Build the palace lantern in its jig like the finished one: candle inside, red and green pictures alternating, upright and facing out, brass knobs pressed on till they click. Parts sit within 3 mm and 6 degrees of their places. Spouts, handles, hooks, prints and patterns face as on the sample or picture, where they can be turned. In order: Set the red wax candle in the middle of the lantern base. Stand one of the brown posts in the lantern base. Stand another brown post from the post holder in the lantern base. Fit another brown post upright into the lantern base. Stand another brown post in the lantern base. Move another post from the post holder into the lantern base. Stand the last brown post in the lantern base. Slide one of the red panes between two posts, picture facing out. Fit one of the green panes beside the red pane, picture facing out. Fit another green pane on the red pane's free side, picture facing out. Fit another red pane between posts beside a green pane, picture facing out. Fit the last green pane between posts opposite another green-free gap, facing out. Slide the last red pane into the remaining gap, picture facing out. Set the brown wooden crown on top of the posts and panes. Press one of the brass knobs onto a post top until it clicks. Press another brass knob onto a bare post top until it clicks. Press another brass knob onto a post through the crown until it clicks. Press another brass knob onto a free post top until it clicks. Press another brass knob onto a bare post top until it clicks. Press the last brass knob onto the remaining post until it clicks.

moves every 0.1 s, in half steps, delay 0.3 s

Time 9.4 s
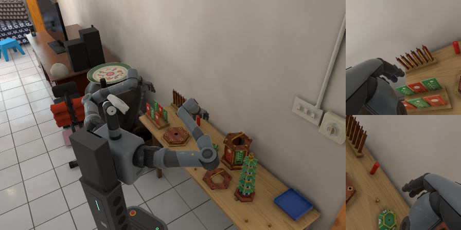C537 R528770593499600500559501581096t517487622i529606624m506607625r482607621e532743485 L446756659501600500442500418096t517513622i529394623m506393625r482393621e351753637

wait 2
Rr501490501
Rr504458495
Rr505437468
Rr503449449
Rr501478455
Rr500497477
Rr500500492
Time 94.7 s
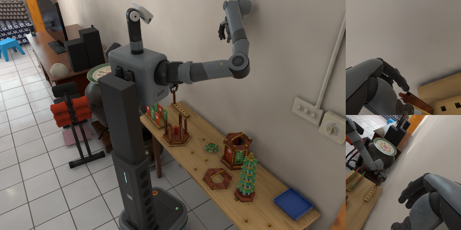C537 R568649626500600500456500590038t517520623i526574625m506574624r487540567e567644529 L490798737501600500435500424013t516474624i525433625m506456575r487460567e412708669

L500500500t501497500i500502500
Lt501495500i500505500
Lt500495500
Lt500495500i500505500
Lt500496500i500505500
Lt500498500i499505500
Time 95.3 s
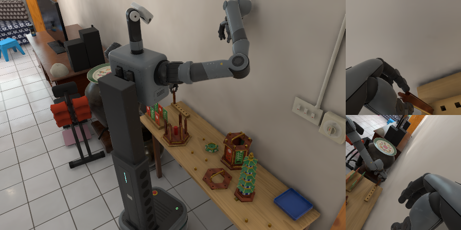C537 R568649626500600500456500590038t517520623i526574625m506574624r487540567e567644529 L490798737501600500435500424008t517471624i525437625m506456575r487460567e412709668

Lt501495498i500505498m500500499r500500499
Lt501489496i499510496m500500497r500500497
Lt502483495i499514494
Lt502485495m500500497r500500497
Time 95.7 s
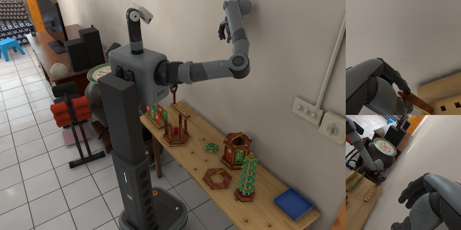C537 R568649626500600500456500590038t517520623i526574625m506574624r487540567e567644529 L490798737501600500435500424004t517468624i525440626m506456575r487460567e412709668

Lt503485495i499514494m500500497r500500497
Lm500500497r500500497
Lm500500497r500500497
L500496500
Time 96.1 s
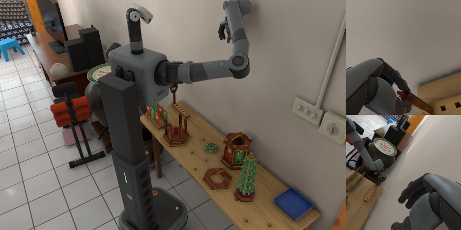C537 R568649626500600500456500590038t517520623i526574625m506574624r487540567e567644529 L490799737501600500435500424001t515466623i525441625m506456572r487460564e412709668

L500480500t504486496m500500497r500499497
L500460500e473480516
L501432498m500500497r500499498e461468524
L502408496499502502500
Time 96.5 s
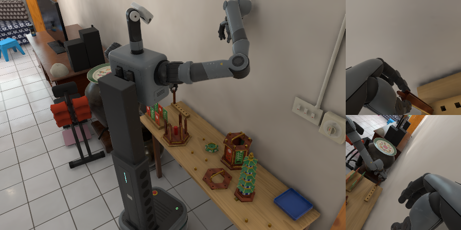C537 R568649626500600500456500590038t517520623i526574625m506574624r487540567e567644529 L490798737501600500435500424001t515466623i525441624m506456568r487460560e412709669

L507396485499508502500
L516400470500516500500m500499498r500499499
L533426440498534499500
L545458410498550499500
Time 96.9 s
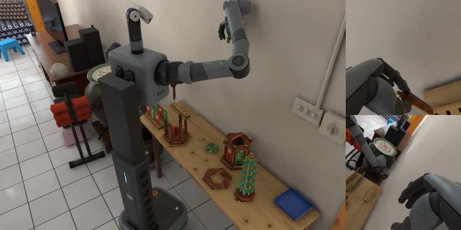C537 R568649626500600500456500590038t517520623i526574625m506574624r487540567e567644529 L490782737500600500434500425001t515466623i525441624m506456565r487458557e404703673

L539482388498560499500
L525494377498564499500e484464515
L509500373498566499500e483464514
L496500373498564499500e482464511
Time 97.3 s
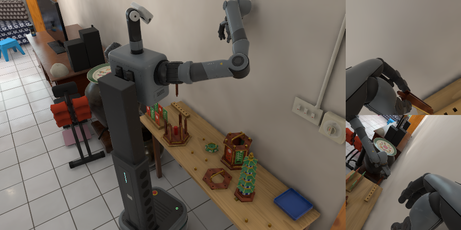C537 R568649626500600500456500590038t517520623i526574625m506574624r487540567e567644529 L498768722500600500416501447002t515466623i525441624m506455563r486457557e397694677

L483500372498564499500t505485496
L476500373498564499500
L468502376498564499500
L462502380498564499500
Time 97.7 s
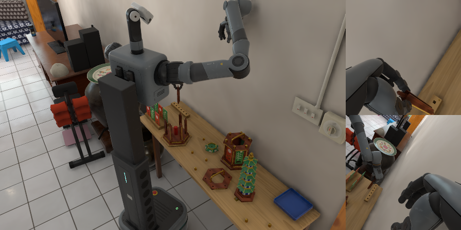C537 R568649626500600500456500590038t517520623i526574625m506574624r487540567e567644529 L499768695501600500400501492002t515466623i525441624m506455563r486457557e393688679

L456510388498560499500
L456522397498556499500
L464542418498544499500
L475560443498532499500
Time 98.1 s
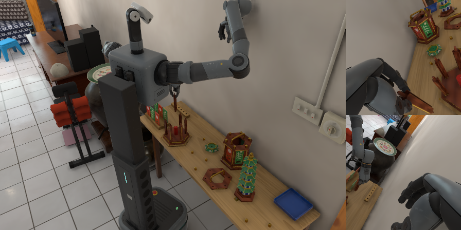C537 R568649626500600500456500590038t517520623i526574625m506574624r487540567e567644529 L492768668501600500407501538002t516466623i525441624m506455563r486457557e390680681

L483570464499520502500
L491566481499510502500
L497550492500504500500
L499534497
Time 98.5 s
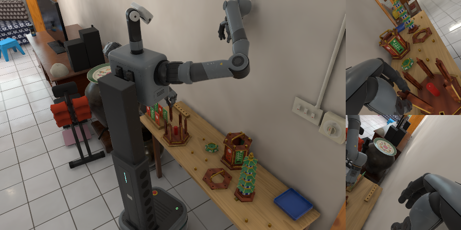C537 R568649626500600500456500590038t517520623i526574625m506574624r487540567e567644529 L485777654502600500421502562002t516466623i525441624m506455563r486457557e392682681

L499516497
L498504499
hold
hold
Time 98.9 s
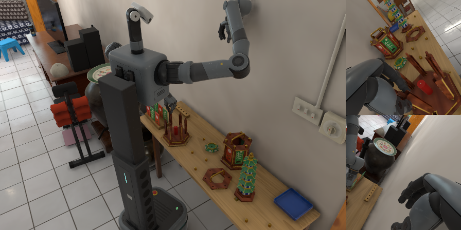C537 R568649626500600500456500590038t517520623i526574625m506574624r487540567e567644529 L484788651501600499424501565002t516466623i525441624m506455563r486457557e395688679

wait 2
L499504502
L498510504
L498516504
L500520504
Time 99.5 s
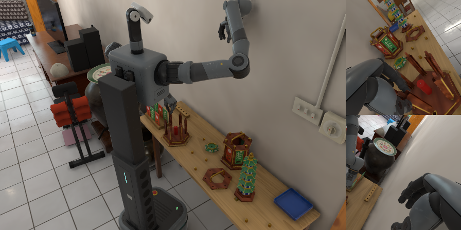C537 R568649626500600500456500590038t517520623i526574625m506574624r487540567e567644529 L484788651501600499424501565002t516466623i525441624m506455563r486457557e395689679

L499520502
L500516500
L500510500
L500506500
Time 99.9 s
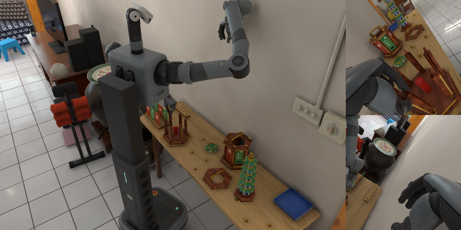C537 R568649626500600500456500590038t517520623i526574625m506574624r487540567e567644529 L484792652501600499424501565002t516466623i525441624m506455563r486457557e396690679

L498506499
hold
hold
L498508499t505482493i498517493m500500501
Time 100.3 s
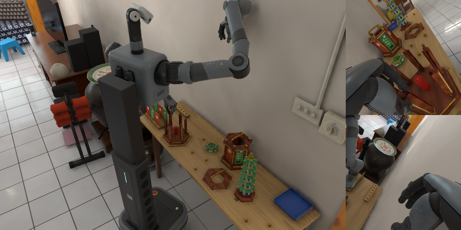C537 R568649626500600500456500590038t517520623i526574625m506574624r487540567e567644529 L484794652501600500424501565002t516466623i525441624m506455563r486457557e397691678

L499512497t506472488i498526487
L498516495502500501500t507470486i498529485
L498520495
L495526496502500501500
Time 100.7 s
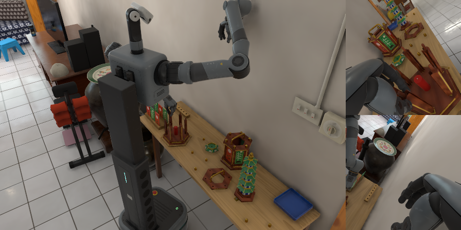C537 R568649626500600500456500590038t517520623i526574625m506574624r487540567e567644529 L484794652502600499424502565001t516466623i525441624m506455563r486457557e397692678

L494530499
L495528502
L495524502
hold
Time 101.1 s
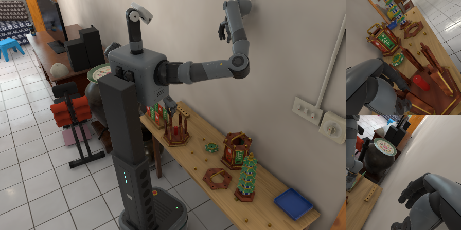C537 R568649625500600500456500590038t517520623i526574625m506574624r487540567e567644529 L485796651502600501424501565000t516465623i525441624m506455564r486457557e398693677

L494518499
Lt505472487m500500499
hold
L495514502t504478492i498522490
L496508500t502492498i500508497m500500501
L496500500t501501500i500499500m500500501
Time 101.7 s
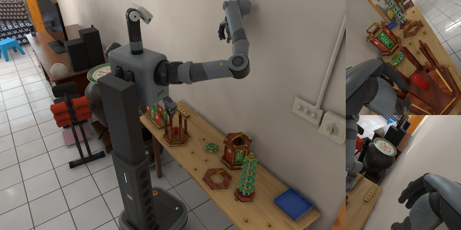C537 R568649625500600500456500590038t517520623i526574625m506574624r487540567e567644529 L485798651502600501424501565000t515465622i525441624m506455563r486457557e398695677

Lt501501500
L497500501t501501500i500499500
Lt501502500i500498500
Lt501506500i501496500m500500502r500501502
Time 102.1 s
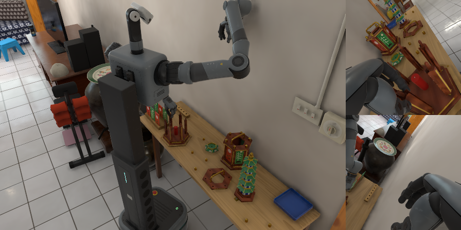C537 R568649626500600500456500590038t517520623i526574625m506574624r487540567e567644529 L484798651502600501424501565003t515467623i525439624m506455564r486457557e398694677

L500496500t501507500i500494500m500501505r500501505
L502490501t501505500i501497500m500500506r500501505
L502482501m500500506r500501506
L503478499m500500505r500501505
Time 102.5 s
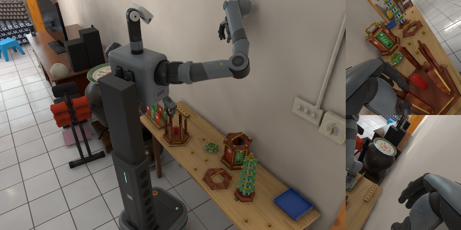C537 R568649626500600500456500590038t517520623i526574625m506574624r487540567e567644529 L484798651501600501424501565009t516471623i525436625m506455565r487458558e398694677

L501480498t500500501m500501504r500501504
L500486500
L500492500m500500502r500500501
Lm500500501
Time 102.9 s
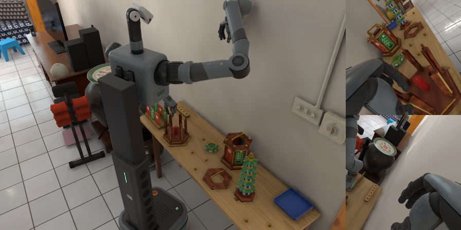C537 R568649626500600500456500590038t517520623i526574625m506574624r487540567e567644529 L484794651501600501424501565013t517474623i525433625m506456573r487460565e397693678

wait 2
Lt500494500i500504500
L500500500
Lt500495500i500504500
Lt500495500i500504500
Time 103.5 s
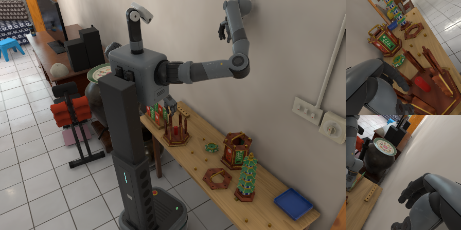C537 R568649626500600500456500590038t517520623i526574625m506574624r487540567e567644529 L484793651501600501424501565013t517474624i525433625m506456575r487460566e396692678

Lt500495500i500504500
Lt500495500i500504500
Lt500495500i500504500
Lt500495500i500504500
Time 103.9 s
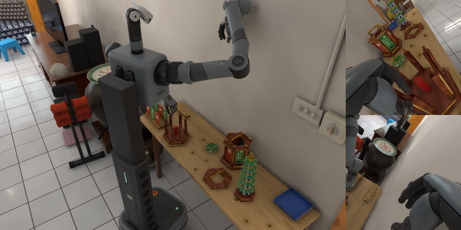C537 R568649626500600500456500590038t517520623i526574625m506574624r487540567e567644529 L484793651501600501424501565004t517468624i525438625m506456575r487460566e396692678

Lt500495500i500504500
Lt501496499i500503499
Lt501490496i499509496m500500498r500500498
Lt503483493i499516493m500500497r500500497
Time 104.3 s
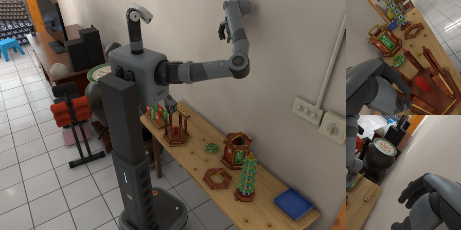C537 R568649626500600500456500590038t517520623i526574625m506574624r487540567e567644529 L484793651501600501424501565000t517462624i524442625m506456575r487460566e396692678

Lt503482492i499517492m500500497
Li499517492m500500497r500500497
Lm500500497r500500497
Lm500500497
Lt505486495i499514494m500500497r500500497
Lt504491497i499508497m500500497
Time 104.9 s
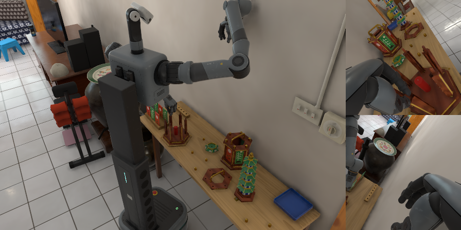C537 R568649626500600500456500590038t517520623i526574625m506574624r487540567e567644529 L484793651501600501424501565000t515459623i524444624m506456571r487460563e396692678

Lt504493498i500507498m500500497r500499497
L500498500m500500497
L500498500m500500497r500499498
L500498500m500499498r500499499
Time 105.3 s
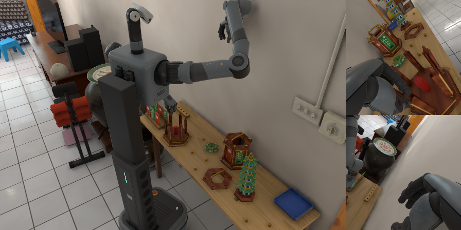C537 R568649626500600500456500590038t517520623i526574625m506574624r487540567e567644529 L484793651501600501424501565000t515460623i524444624m506456567r487460559e396692678

Lt502491497i499509496r500499499
Lr500499499
Lt503490497
L500500500i499509497
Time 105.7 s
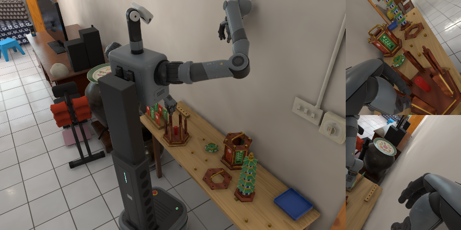C537 R568649626500600500456500590038t517520623i526574625m506574624r487540567e567644529 L485793651501600501424501565000t516461623i524444625m506456564r487459557e396692678

L500504500t503489497
L498508499i499510496
L498514499t503488496i499511496
L496520500t504486495i499513495
L493524501t504483494i499514494
L492526503t503481493i499515494
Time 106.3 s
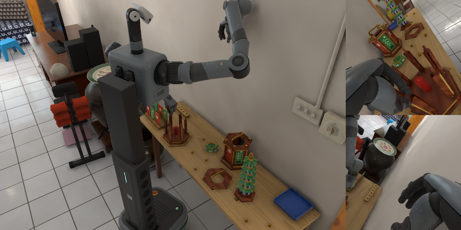C537 R568649626500600500456500590038t517520623i526574625m506574624r487540567e567644529 L485793651502600501424501565000t516461624i524445624m506455564r486457556e397692678

L492528503i499515493
Li499514494
hold
hold
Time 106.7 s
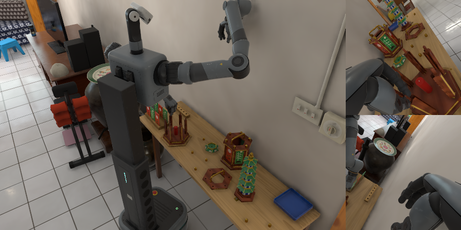C537 R568649625500600500456500590038t517520623i526574625m506574624r487540567e567644529 L485793651503600501424502565000t514461624i524447624m506455564r486457556e397692678

hold
L494514504e508500501
L499504502t507486495i500506498
L502502501
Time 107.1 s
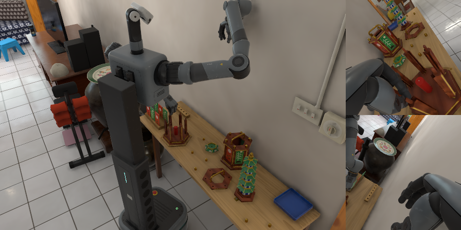C537 R568649625500600500456500590038t517520623i526574625m506574624r487540567e567644529 L486794651503600501424501565000t512457622i523454621m506455564r486457556e397693678

hold
hold
hold
L498496499
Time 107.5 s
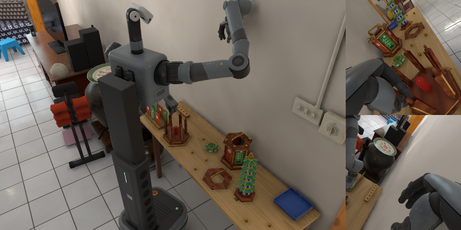C537 R568649626500600500456500590038t517520623i526574625m506574624r487540567e567644529 L486794651501600501424501565000t512456622i524453621m506455564r486457556e398692678

L498488499
L500478500t506490497i500505498
L500474500t506493498i500503499
L501478498t506491497i500505498
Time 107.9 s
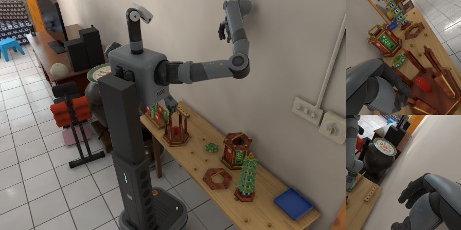C537 R568649626500600500456500590038t517520623i526574625m506574624r487540567e567644529 L486793651501600501424500565000t512455622i524453622m506455564r486457556e398692678

L500486500t506488496i500508496
hold
L500498500
hold
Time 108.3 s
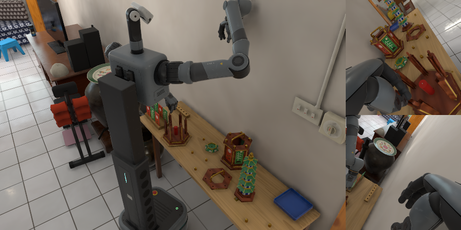C537 R568649626500600500456500590038t517520623i526574625m506574624r487540567e567644529 L486788651501600501424501565000t513455622i524452622m506455564r486457556e396690679

Lt506492497i500504498m500500499r500499499
Lt505496498i500500499m500500501r500500501
Lt504508500i501490502m500501505r500501505
Lt502519501i501482503m500501510r500502507
Lt502520501i502481503
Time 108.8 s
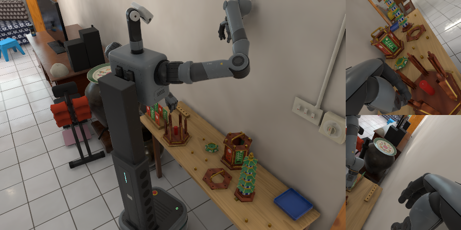C537 R568649626500600500456500590038t517520623i526574625m506574624r487540567e567644529 L486787651501600501424501565000t513455622i524452622m506455563r486457556e396689679

Lt501514501m500500506r500501506
Lm500500503r500501505
Li500499500
hold
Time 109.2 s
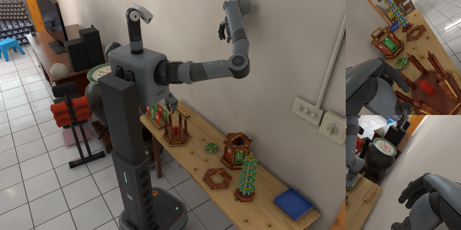C537 R568649626500600500456500590038t517520623i526574625m506574624r487540567e567644529 L486788651501600501424501565011t515472623i525434625m506456573r487459563e396689679

Lt501499501i500501500
hold
Lt501499500
hold
L497500501
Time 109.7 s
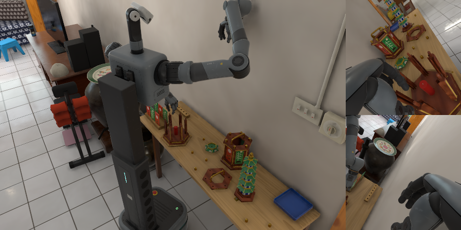C537 R568649626500600500456500590038t517520623i526574625m506574624r487540567e567644529 L486788651501600501424501565015t516476623i525432625m506456575r487460567e396689679

L495502502
L492504503
L489508504
L491518505
L497526503
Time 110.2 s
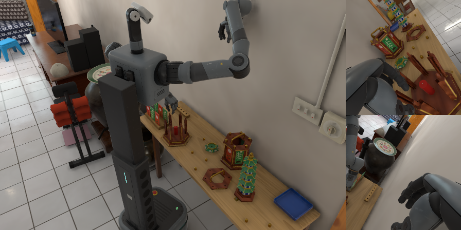C537 R568649626500600500456500590038t517520623i526574625m506574624r487540567e567644529 L486788651502600501424501565014t517475623i525432625m506456575r487460567e396689679

L500530500
L500530500
L498526499
L499518497
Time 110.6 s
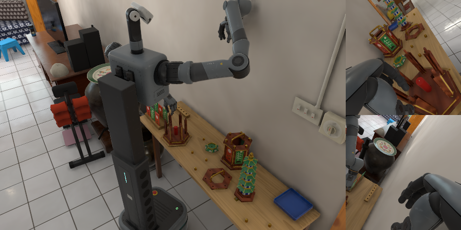C537 R568649626500600500456500590038t517520623i526574625m506574624r487540567e567644529 L484791652501600501424501565014t517475623i525432625m506456575r487460567e396690679

L500510500
hold
hold
L500500500i500501500
